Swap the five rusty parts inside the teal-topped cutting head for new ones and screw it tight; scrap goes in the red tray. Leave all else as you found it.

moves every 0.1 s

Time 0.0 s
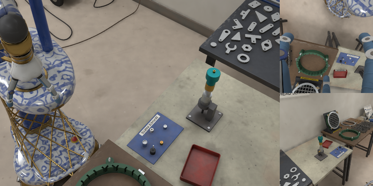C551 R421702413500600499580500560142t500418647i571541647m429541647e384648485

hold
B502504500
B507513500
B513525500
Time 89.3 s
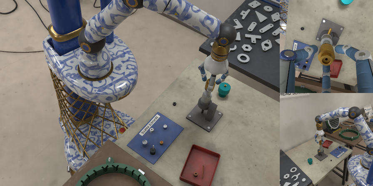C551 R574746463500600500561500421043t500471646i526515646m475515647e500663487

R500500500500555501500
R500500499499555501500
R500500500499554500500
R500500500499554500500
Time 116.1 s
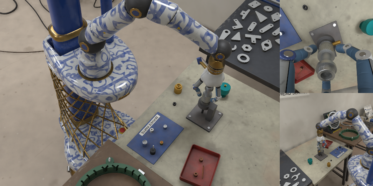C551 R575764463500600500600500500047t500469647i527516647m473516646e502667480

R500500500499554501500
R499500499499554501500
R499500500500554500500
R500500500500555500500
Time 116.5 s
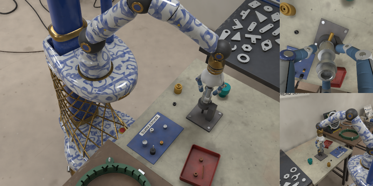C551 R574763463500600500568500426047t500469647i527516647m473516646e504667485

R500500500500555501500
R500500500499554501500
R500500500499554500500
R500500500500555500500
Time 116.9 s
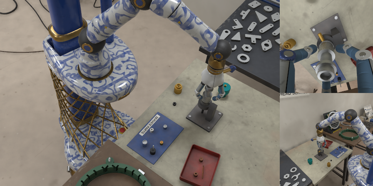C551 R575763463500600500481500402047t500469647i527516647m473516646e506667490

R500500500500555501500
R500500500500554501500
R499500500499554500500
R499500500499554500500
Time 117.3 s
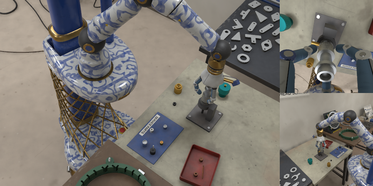C551 R575764462500600500421500439047t500469647i527516647m473516646e508667495

R500500500500540501500
R500500500500518501500
hold
R500499500
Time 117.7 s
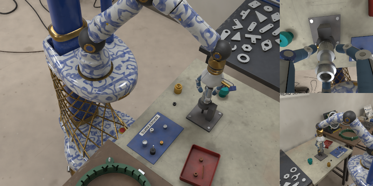C551 R574764463500600500404500472047t500469647i527516647m473516646e509668497

Rt500501500i499500500
Rt500505500i495497500m504498500
hold
Rt500505500i495497500m504498500
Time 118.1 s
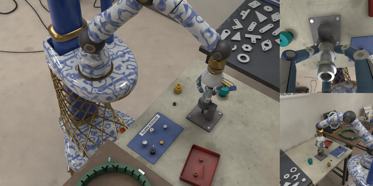C551 R575763463500600500404500472039t500473647i524513647m476514646e509668497

Rt500505500i495497500m504498500
Rt500505500i495497500m504498500
Rt500500499i495497500m504498500
Rt500502499i497498499m501499500
Rt500510496i488493494m510494495
Rt500518493i479488488m519489490
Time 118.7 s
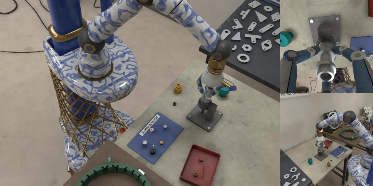C551 R575764462500600500404500471032t500475647i520511647m479512646e509668497

Rt500522490i475486484m524487486
R499500500500486499500i476486485m523487487
R499499500500463499500
R499499501500449500500t500520491
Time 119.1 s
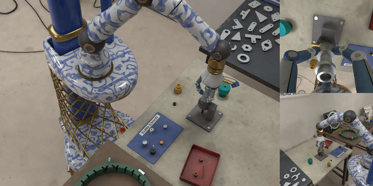C551 R575764462500600500415500448031t500476646i519511646m479511646e508667495

R499499501500445500500i477486486
R499499500501444500500
R499499500501444500500
R499499500501445499500
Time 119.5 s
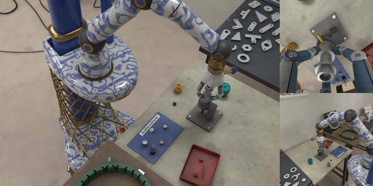C551 R575764463500600500491500400031t500477646i519511646m479512646e506667490

R499499500500445499500
R499499500500444500500
R499499500500444500500
R499499500501444499500
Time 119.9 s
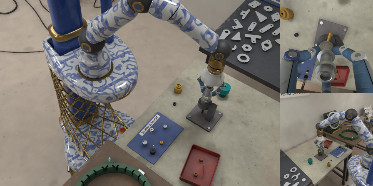C551 R575764463500600500568500427030t500477646i519512646m479512646e504667486

R499498500501445499500
R499498500500445500500
R499498500500445500500
R500498500501445500500i477484485
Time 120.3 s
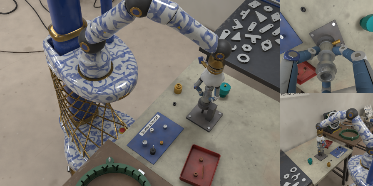C551 R575764463500600500600500502030t500477646i519512646m479512646e503667481

R500498500501445499500
R500498500500445499500
R500498500500445499500
R500498500501444500500
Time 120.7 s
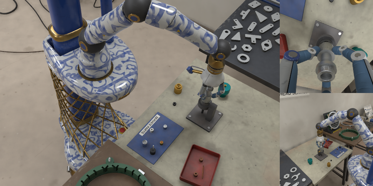C551 R574764463500600500565500576030t500477646i519511646m479512646e501668475

R500498500501444500500
R500498500500445499500
R500498500500445499500
R500498501500445499500
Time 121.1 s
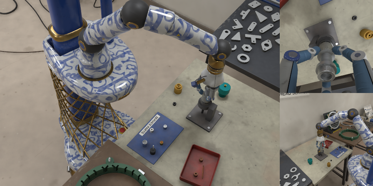C551 R574764462500600500487500599030t500477646i520511646m479512646e499670469

R501497501501445499500
R501497501501459500500
R501498501500482500500
hold
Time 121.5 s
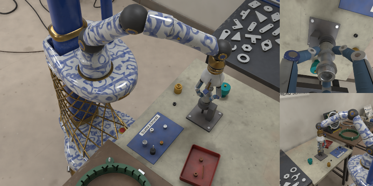C551 R574764462500600500443500582030t500477646i520511647m480512646e498672465

hold
R500500500500500500500
hold
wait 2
R500500500500500500500
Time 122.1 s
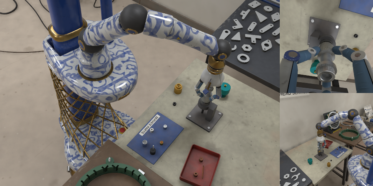C551 R574764462500600499443500582030t500477646i520511646m480512646e498672465

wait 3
R500498500t500518492i478486487m520487489
R500497501501501500500t500508497i490494495m509494496
Rt500499500i500500501m500500501
R500498500500501500500i501501500m499501500
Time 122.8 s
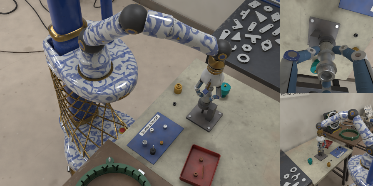C551 R574764462500600500444500583034t500475647i521512647m479513647e498672465

R500498500500503500500t500499500i501501500m499501500
R500499500500508500500t500499500i501501499m498501499
R500500500500526500500t500497499i502502499m497501499
R500500500500544501500t500494499i506504499m494502500
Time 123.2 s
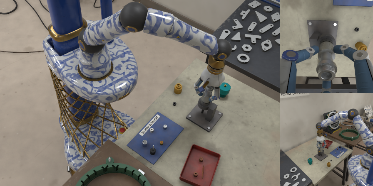C551 R575763462500600500469500595039t500473646i524513647m476514646e498671467

R499500500500553501500t500495500
R499500500500555501500i504502500m497501501
R500499500500555500500i501501500
R500500500500554501500
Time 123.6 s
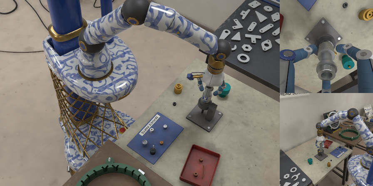C551 R574763462500600500549500587048t500468647i528516646m472516647e500669473

R500500500500554501500
R500500500499554501500
R500500500500555501500
R500500500500555500500
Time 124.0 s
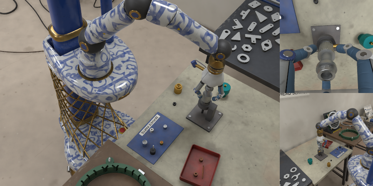C551 R575763462500600500597500522048t500468647i528516646m472516647e502668478

R500500499500555500500
R499500500500554501500
R500500500500554501500
R500500500499555501500
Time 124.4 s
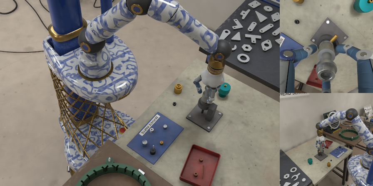C551 R575763462500600500582500443048t500468647i528516646m472516647e504667483

R499500500499555501500
R499500500500554500500
R500500500500554500500
R500499499500555501500
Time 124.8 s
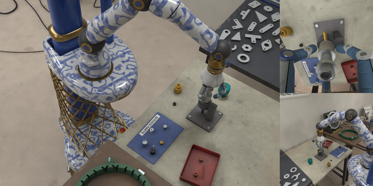C551 R574763462500600500524500403048t500468647i528516646m472516647e505667488

R500500499500555501500
R499500500499554500500
R499500500499554500500
R500500500500555501500
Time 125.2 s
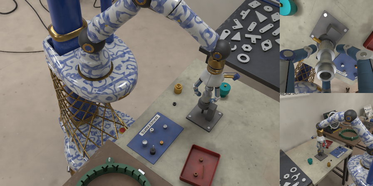C551 R574763462500600500445500417048t500468647i528516646m472516647e507667493

R500500499500555501500
R500500500499551501500
R500499500499531500500
R500499500500511500500
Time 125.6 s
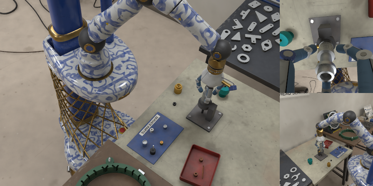C551 R575763462500600500404500472048t500468647i528516646m472516647e509668497

hold
hold
R500500500t500503500i498499500m503499500
Rt500505500i496498500m505497500
Rt500505500
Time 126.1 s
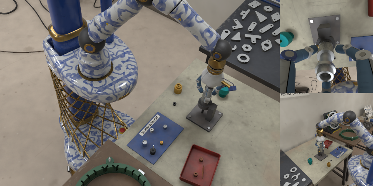C551 R574763462500600500404500472042t500472647i526515646m475514647e509668497

R500500500t500505500i496498500m505497500
Rt500505500i496498500m505497500
Rt500500499i496498500m501500500
Rt500499499i496498500
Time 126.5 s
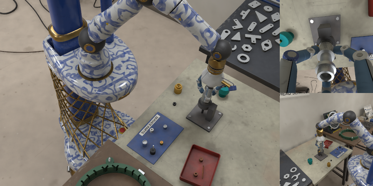C551 R575763462500600500404500472036t500473646i521513646m477513647e509668497

Ri496497500
Ri500499500m502499499
Rt500508498i492495496m511493495
Rt500515495i483490491m520488490
Rt500517493i480488489m523487488
R500499500500496500500t500513495i484491492m518490491
R500499500500476500500i485491492
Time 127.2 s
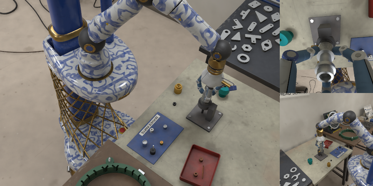C551 R574763462500600500406500465032t500475646i519511646m479512646e509668497

R500499500500456499500
R500499500500447499500t500514494i484490491m519489490
R500499500500445499500t500516494i481489490m521488489
R500499501501444500500t500518492i479488488m523487487
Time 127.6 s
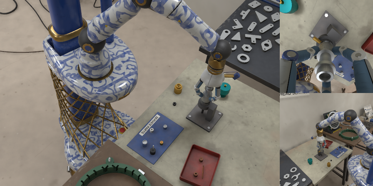C551 R575763462500600500459500409032t500475646i519511646m479512646e507667493

R499499501501445500500i478487487m524486486
R499499500500445499500t500518492
R499499500500445499500
R499499500500445500500
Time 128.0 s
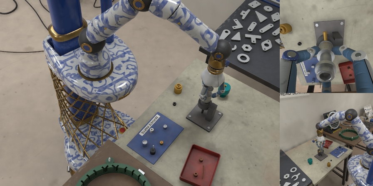C551 R575763462500600500541499409031t500475646i520511646m480513646e505667488

R499499500501445500500
R499499500501445500500
R498498500500445499500
R498498500500444499500
